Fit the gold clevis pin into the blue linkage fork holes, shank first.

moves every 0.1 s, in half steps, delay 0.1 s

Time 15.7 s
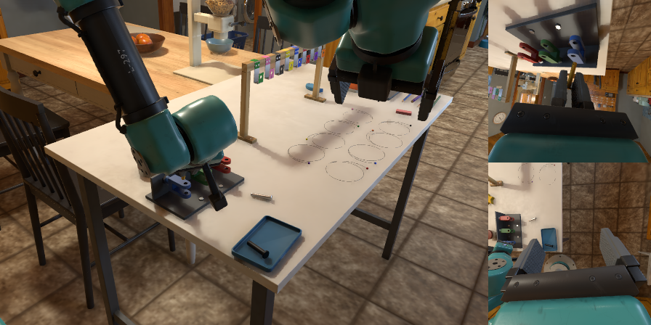C530 R546544374531580552587499451094 L476598420478572565407504464012

L500508500505500489500
L500506500503500494500
L500506500502500496500
L500506500
L500506500
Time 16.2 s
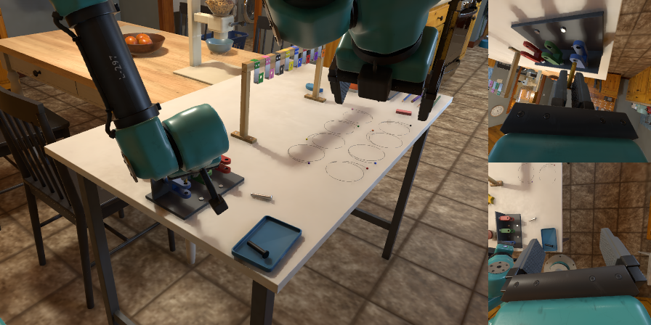C530 R546544374531580552587499451094 L476600420483571568407512465012

L500506500
L500506500
L500508500
L500510500500500502500
L500512500498500502500
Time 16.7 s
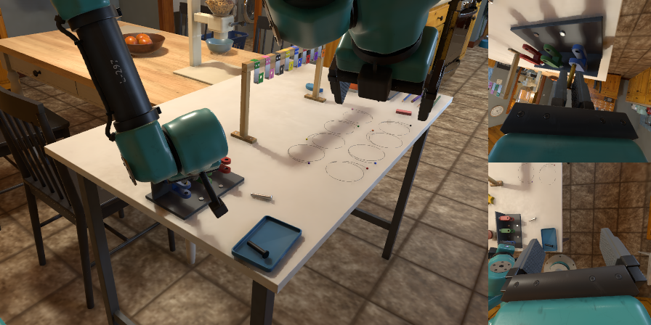C530 R546544374531580552587499451094 L476602420483571568407512465012

L500512498498500502500
L500512498
L498510500498500502500
L498510500
L500512500
